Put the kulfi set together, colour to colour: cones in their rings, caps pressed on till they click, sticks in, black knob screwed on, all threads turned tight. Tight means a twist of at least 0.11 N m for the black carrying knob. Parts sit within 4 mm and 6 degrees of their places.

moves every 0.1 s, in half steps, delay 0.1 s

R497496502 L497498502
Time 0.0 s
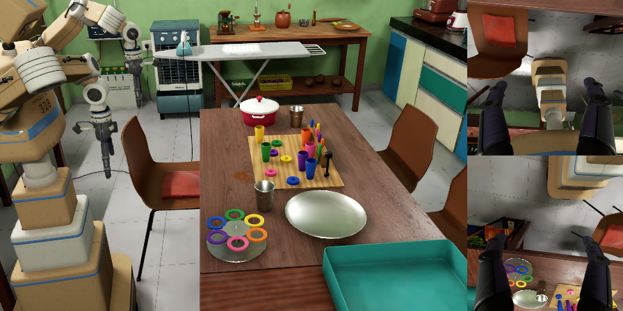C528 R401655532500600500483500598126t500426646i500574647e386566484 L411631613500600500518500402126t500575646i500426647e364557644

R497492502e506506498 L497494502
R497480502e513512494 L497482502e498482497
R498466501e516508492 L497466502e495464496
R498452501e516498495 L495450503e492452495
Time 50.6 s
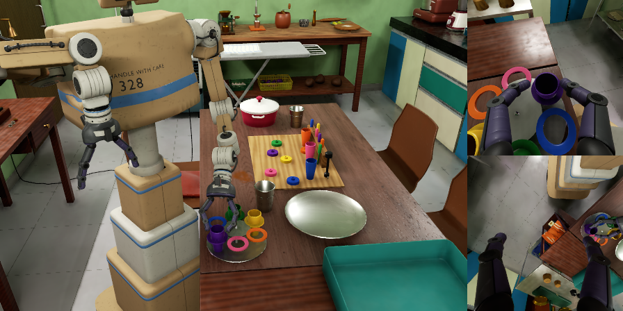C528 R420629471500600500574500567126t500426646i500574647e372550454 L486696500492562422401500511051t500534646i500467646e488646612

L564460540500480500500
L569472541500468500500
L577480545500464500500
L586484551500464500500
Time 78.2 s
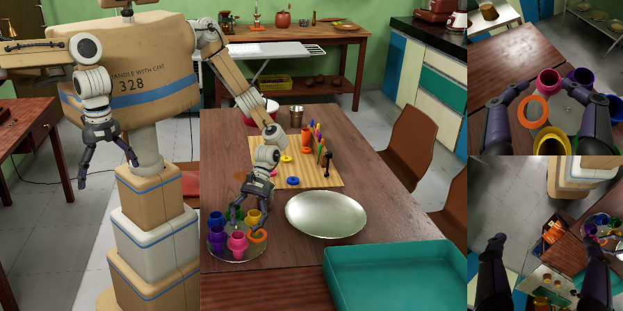C528 R421629471500600500574500567126t500426646i500574647e372551454 L507691497467563429409501542053t500535646i500465646e514632596

L561484561498460501500
L571486573498458501500
L577486581499456498500
L578486587499456498500
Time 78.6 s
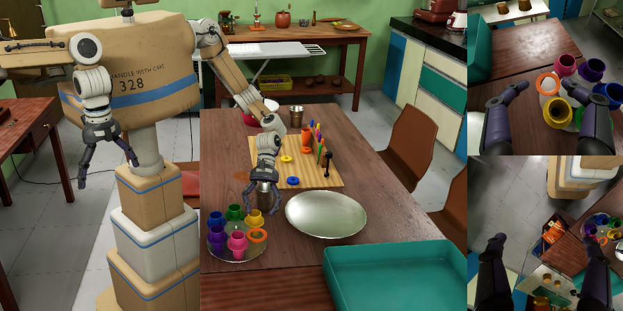C528 R421629471500600500574500567126t500426646i500574647e372551454 L521687510488562423401500516054t500536646i500465646e513637614

L576486591500456500500
L574486592500458500500e486490585
L571488595499458498500e484486582
L568490594499458498500
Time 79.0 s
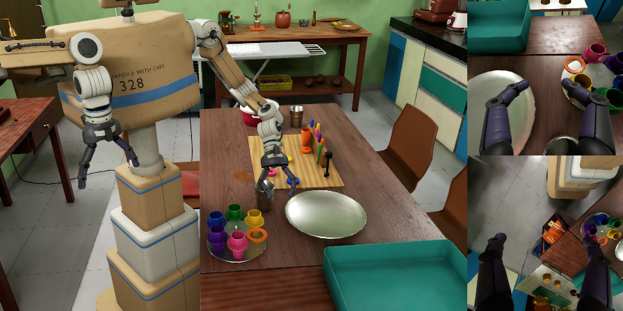C528 R421629471500600500574500567126t500426646i500574647e372551454 L537685529512562423401501485054t500536646i500465646e510636634

L564492599500456500500
L563492600500456500500
L559496602499456498500
L557498606499456498500
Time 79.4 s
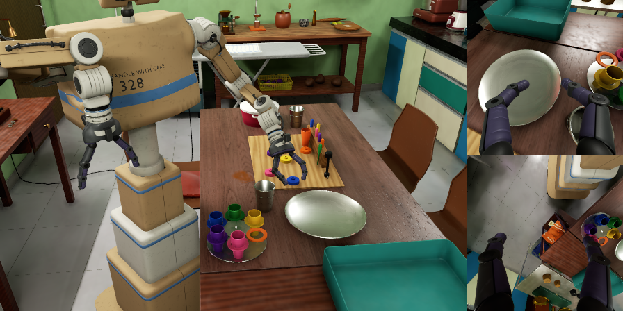C528 R421629471500600500574500567126t500426646i500574647e372551454 L551683549534562430410500456054t500536646i500465646e505633649

L553500607499458498500
L552502609500458500500e466484543
L548500610502456499500e466484536
L544500612502456499500e463488531
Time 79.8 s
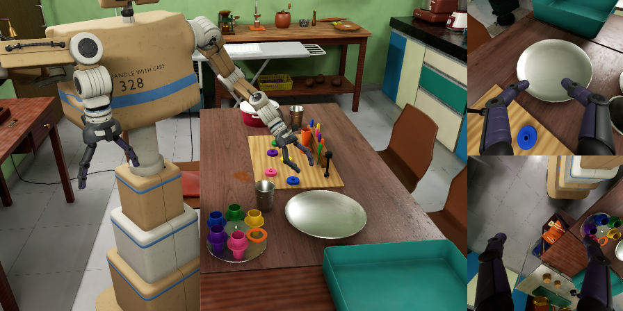C528 R421629471500600500574500567126t500426646i500574647e372551454 L563684572553562442427500432054t500536646i500465646e497629660

L539502611502456499500e461492525
L537502612499456498500
L533500612499456498500
L531500614502456499500
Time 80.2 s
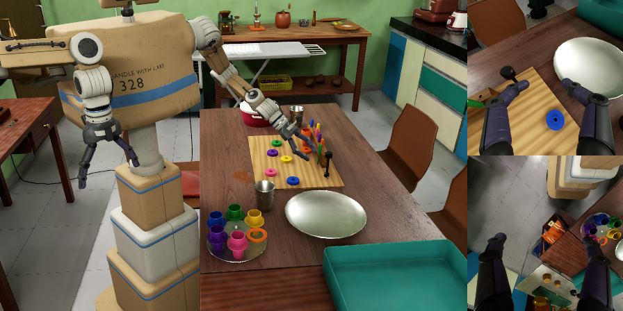C528 R421629471500600500574500567126t500426646i500574647e372551454 L572684595569561461451500413054t500536646i500465646e490627666

L528502613502456499500e472498509
L524502613500458500500
L519500614500456500500
L516498613502456499500
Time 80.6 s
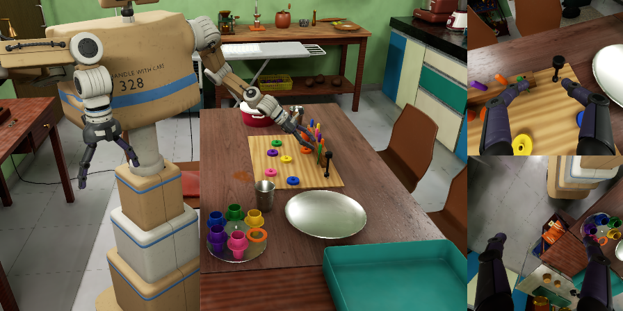C528 R421629471500600500574500567126t500426646i500574647e372551454 L578685619577562483479500402054t500536646i500465646e483625669

L513500611502458499500e483502499
L511500612500458500500e488502500
L508500612500456500500e489504498
L503500608502456499500e491508494
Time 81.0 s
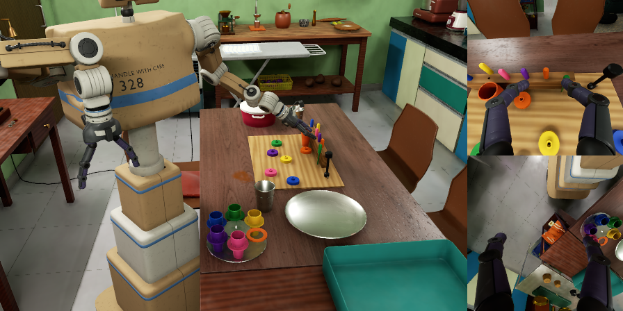C528 R421629471500600500574500567126t500426646i500574647e372551454 L581685643578562507509500400054t500536646i500465646e479625669

L501498593502458499500e498512489
L499500579500460500500e504516483
L500500567500466500500e509514485
L499504560502472499500e510508489
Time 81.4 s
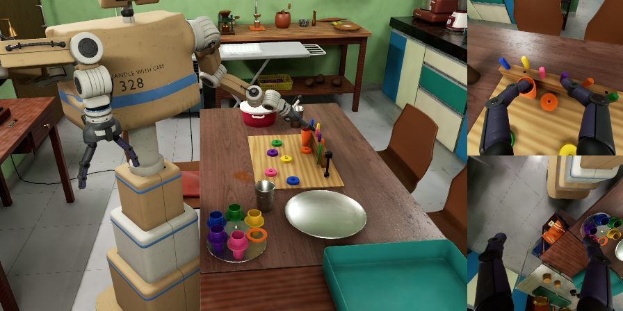C528 R421629471500600500574500567126t500426646i500574647e372551454 L581686662573562529537499407054t500536646i500465646e478627668

L499510553
L499514539500494500500
L497510521
L497502509
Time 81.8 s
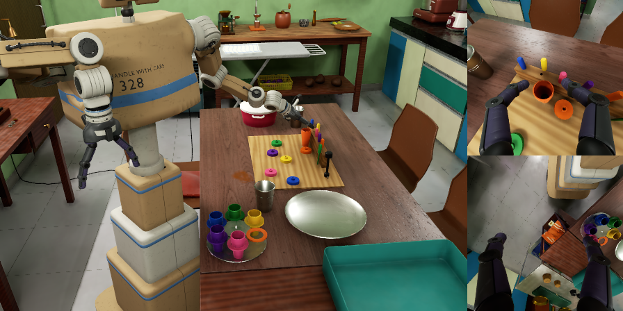C528 R421629471500600500574500567126t500426646i500574647e372551454 L582689672570562536546500411054t500536646i500465646e479628666

hold
hold
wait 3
L498496497
hold
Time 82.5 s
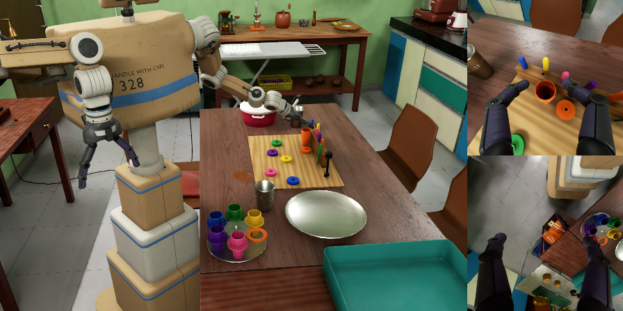C528 R421629471500600500574500567126t500426646i500574647e372551454 L581689672570562536546500411054t500536646i500465646e479628666

hold
hold
L496508501
L496520501
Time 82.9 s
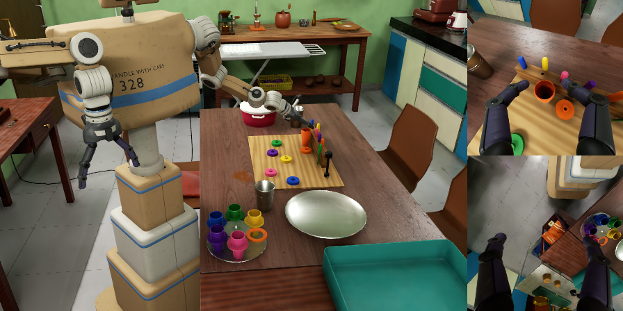C528 R421629471500600500574500567126t500426646i500574647e372551454 L581689672570562536546500411054t500536646i500465646e479628666

L496530501
L497532499
L496532501
L498524501t500495500i500505500
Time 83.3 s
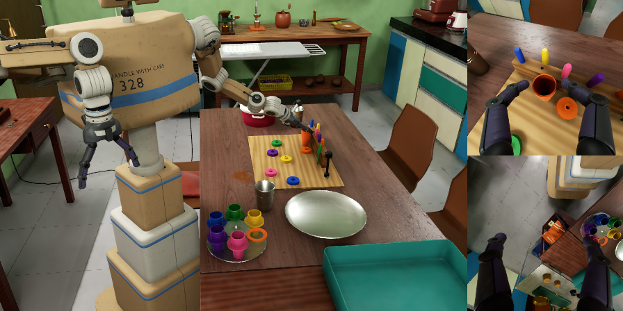C528 R421629471500600500574500567126t500426646i500574647e372551454 L581696672570562536546500411054t500536646i500465646e480631664

L498514501e509502496
Lt500495500
Lt500495500i500505500
L497498499t500495500i500505500
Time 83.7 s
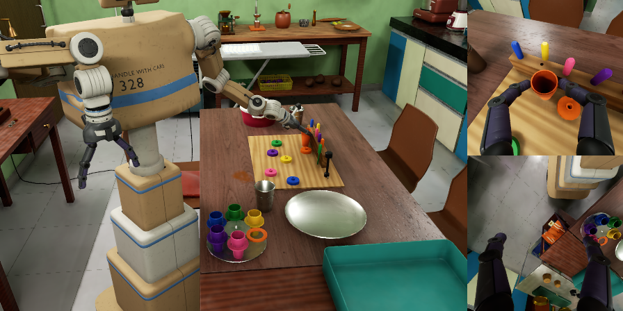C528 R421629471500600500574500567126t500426646i500574647e372551454 L581699672570562536546500411045t500531646i500469646e481631662

Lt500495500i500505500
Lt500497499i500504499
Lt500493498i500512497
Lt500488496i500519494
Lt500487496i500520494
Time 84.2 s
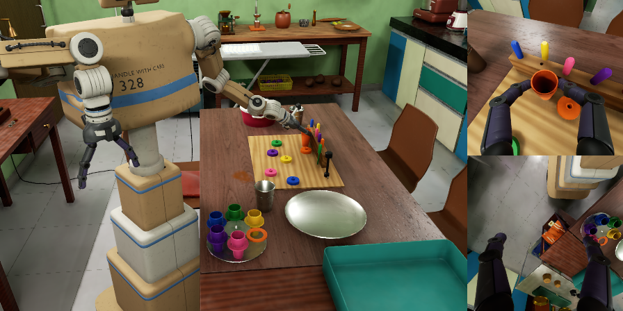C528 R421629471500600500574500567126t500426646i500574647e372551454 L581699672570562536546500411040t500528646i500472646e481631662

Lt500486496i500520494
hold
hold
L498480501
L498458501
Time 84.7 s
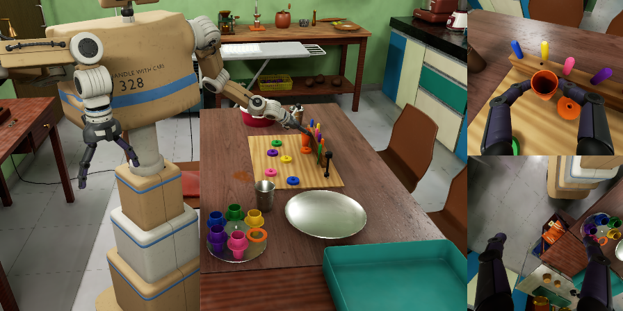C528 R421629471500600500574500567126t500426646i500574647e372551454 L581699672570562536546500411038t500527646i500472646e481631662

L498426501
L498402497e474486519
L497394485502504499500
L498406468502510499500
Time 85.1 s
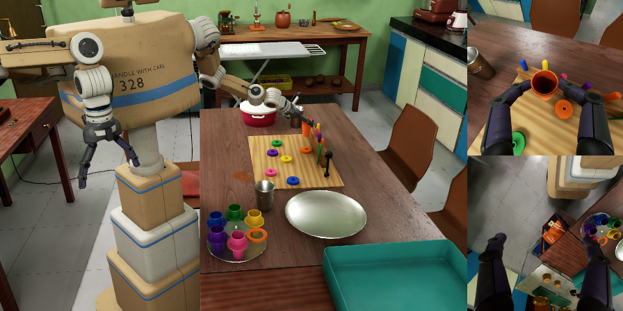C528 R421629471500600500574500567126t500426646i500574647e372551454 L581683671570562536546500411038t500527646i500472646e477629666

L497428437500520500500
L496454410500528500500e497494507
L495476393500532500500e505496504
L495486389499534498500e509500499
